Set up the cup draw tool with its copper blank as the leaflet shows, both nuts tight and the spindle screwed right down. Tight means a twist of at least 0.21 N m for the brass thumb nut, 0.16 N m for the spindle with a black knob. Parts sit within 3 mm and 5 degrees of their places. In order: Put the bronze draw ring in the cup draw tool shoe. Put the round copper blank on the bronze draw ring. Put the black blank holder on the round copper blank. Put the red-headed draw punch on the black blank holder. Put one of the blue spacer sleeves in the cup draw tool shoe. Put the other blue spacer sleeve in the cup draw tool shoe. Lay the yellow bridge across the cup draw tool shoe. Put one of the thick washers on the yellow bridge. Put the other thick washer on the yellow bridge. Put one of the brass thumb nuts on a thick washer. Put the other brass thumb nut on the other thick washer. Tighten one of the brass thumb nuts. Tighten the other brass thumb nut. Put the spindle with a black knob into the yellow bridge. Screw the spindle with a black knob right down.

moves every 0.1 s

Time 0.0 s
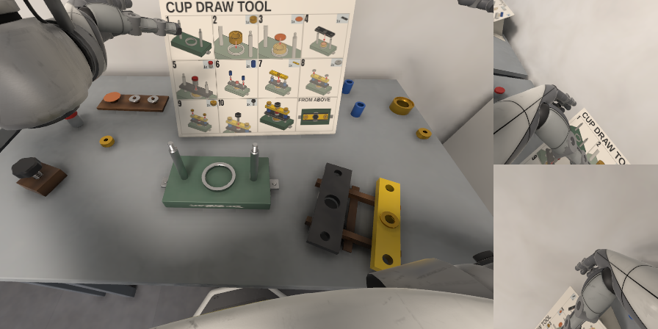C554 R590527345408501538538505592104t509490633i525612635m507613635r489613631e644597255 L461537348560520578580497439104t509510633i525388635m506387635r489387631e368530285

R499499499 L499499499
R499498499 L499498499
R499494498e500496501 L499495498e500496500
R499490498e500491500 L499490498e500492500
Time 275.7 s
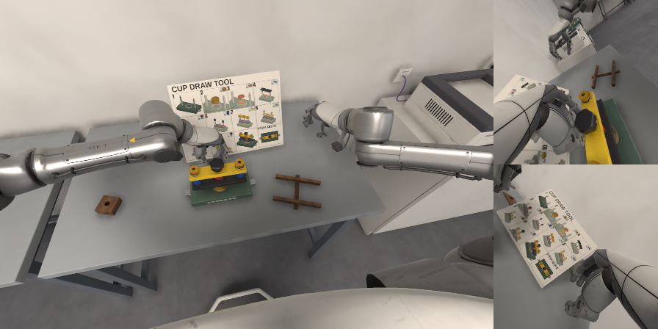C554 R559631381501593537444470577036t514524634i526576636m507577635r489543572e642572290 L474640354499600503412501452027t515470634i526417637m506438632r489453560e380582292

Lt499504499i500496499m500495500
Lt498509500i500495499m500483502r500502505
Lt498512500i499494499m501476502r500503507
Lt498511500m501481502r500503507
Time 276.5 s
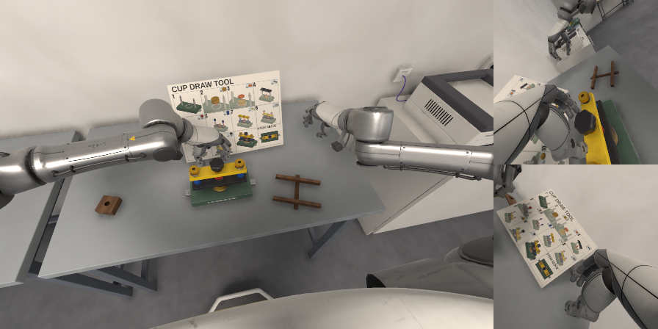C554 R559631381501593537444470577036t514524634i526576636m507577635r489543572e642572291 L475638353499600502411500454056t513485634i526412636m506414635r489456571e380581292

L501476488499501499500i500502500
L485476491502496500500
L467482495504491500500i500501500
L452491497506486499500
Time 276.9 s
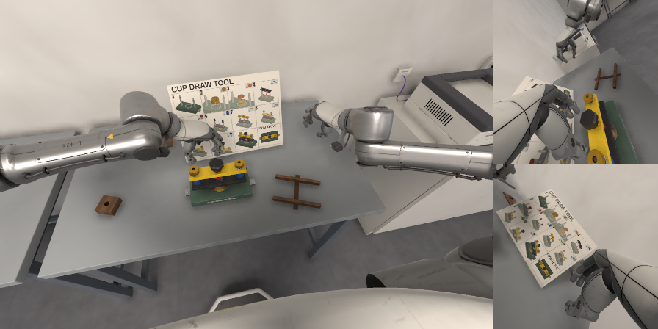C554 R559631381501593537444470577036t514524634i526576636m507577635r489543572e641572291 L469630351500600504414502449055t513485634i526413636m506414635r489456571e373577288

L444499497507484499500
L441501497508483499500
L442502497508483500500
L443502497508483500500
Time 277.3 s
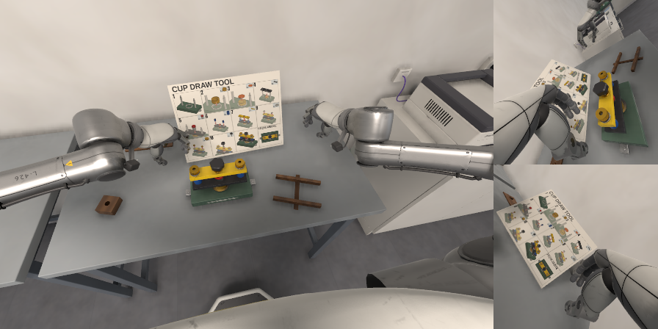C554 R559631381501593537444470577036t514524634i526576636m507577635r489543572e642572291 L443630351498599516431510429055t513485634i526414636m506414635r489456571e361579269

L443502497508483500500
L442502497507483500500
L442502497507483500500
L442502498508483500500
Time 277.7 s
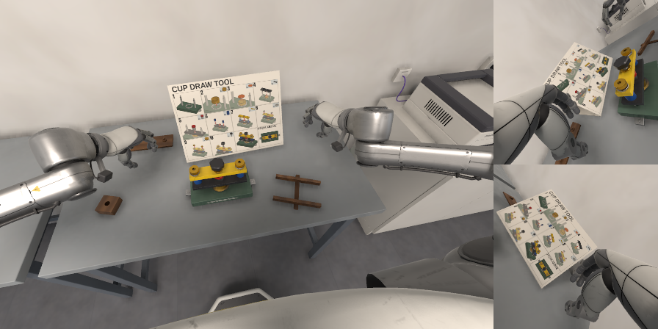C554 R559631381501593537444470577036t514524634i526576636m507577635r489543572e642572291 L419630350494597525450519415055t513485634i526414636m506414635r489456571e354581251

L443502498508483500500e493505464
L445502498508483500500e495506466
L451502498507485500500
L460502498506488500500
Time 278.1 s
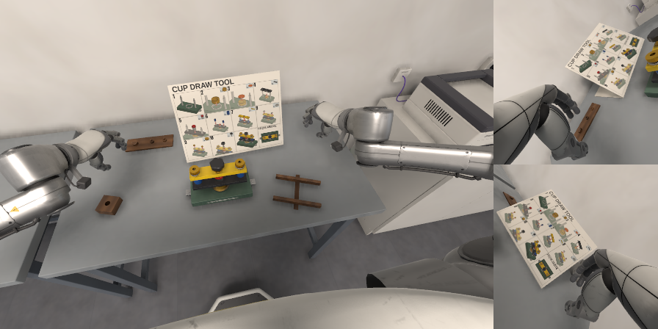C554 R559631381501593537444470577036t514524634i526576636m507577635r489543572e642572291 L400631351489594532468527409055t513485634i526414636m506414635r489456571e351583236

L473501498504492501500
L487501498502496501500
L497500499
hold
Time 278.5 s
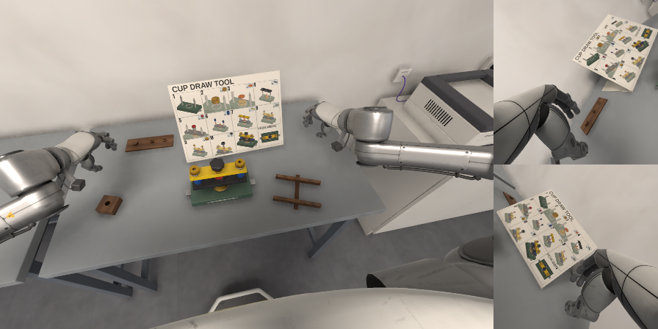C554 R559631381501593537444470577036t514524634i526576636m507577635r489543572e642572291 L393631350487593535474531408055t513485634i526414636m506414635r489456571e351584232

hold
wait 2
L501499499
hold
hold
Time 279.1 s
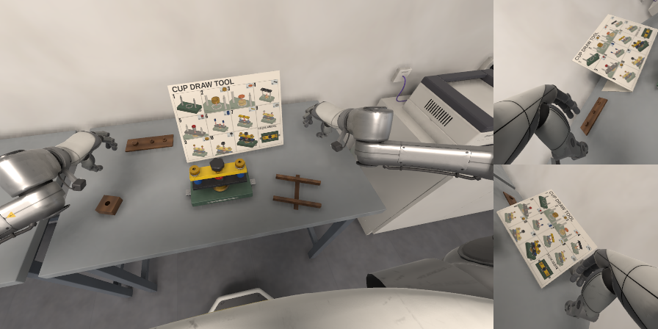C554 R559631381501593537444470577036t514524634i526576636m507577635r489543572e642572291 L393631350486593535474530408055t513485634i526414636m506414635r489456571e351585232

hold
hold
hold
hold
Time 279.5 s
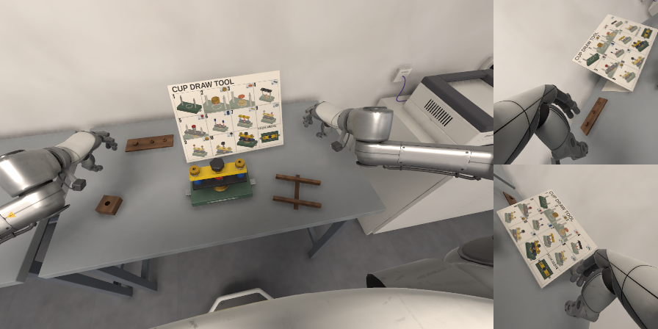C554 R559631381501593537444470577036t514524634i526576636m507577635r489543572e642572291 L393631350486593535474530408055t513485634i526414636m506414635r489456571e351585232

hold
hold
hold
hold
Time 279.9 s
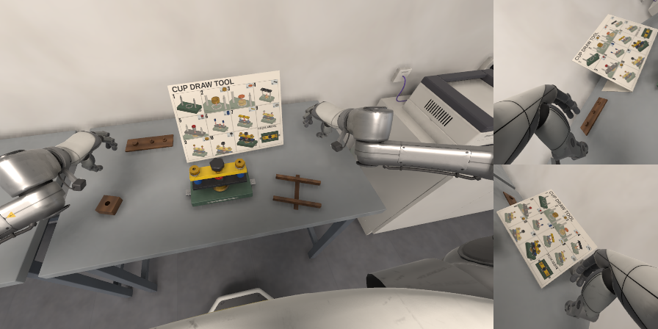C554 R559631381501593537444470577036t514524634i526576636m507577635r489543572e642572291 L393631350486593535474530408055t513485634i526414636m506414635r489456571e351585232

done
